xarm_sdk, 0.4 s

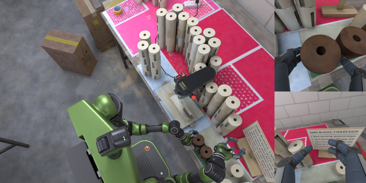R 587 -249 1147, 89 -15 -43, -17 -99 0, 40, tips 0 -29 145, 12 28 147, -12 28 147. L 489 -91 816, 62 -32 -71, -46 -89 0, 87, tips 0 52 145, 12 -52 147, -12 -52 146. Base. Camera 153 -191 2319, 10 41 -91, 86 -49 -13
right.set_servo_cartesian([586.5, -248.6, 1146.8, -180.0, -64.8, -9.7])
right.set_gripper_position(268)
right.move_thumb(0.0, -28.7, 145.0)
right.move_index(11.5, 28.0, 146.7)
right.move_middle(-11.5, 28.4, 146.9)
left.set_servo_cartesian([488.8, -91.0, 816.1, 179.9, -44.4, -27.0])
left.set_gripper_position(585)
left.move_thumb(0.0, 52.3, 145.4)
left.move_index(11.5, -51.6, 146.7)
left.move_middle(-11.5, -51.5, 146.2)
base.move(0.0, 0.0, 0.0)

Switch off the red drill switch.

right.set_servo_cartesian([586.5, -248.6, 1146.9, -180.1, -64.8, -9.6])
right.move_thumb(0.0, -28.8, 144.9)
right.move_index(11.5, 27.8, 146.8)
right.move_middle(-11.5, 28.3, 146.9)
left.set_servo_cartesian([467.1, -74.8, 860.9, 179.4, -43.9, -26.2])
left.set_gripper_position(602)
left.move_thumb(0.0, 54.3, 145.4)
left.move_index(11.5, -53.6, 146.7)
left.move_middle(-11.5, -53.5, 146.1)
base.move(0.0, -0.1, 0.0)
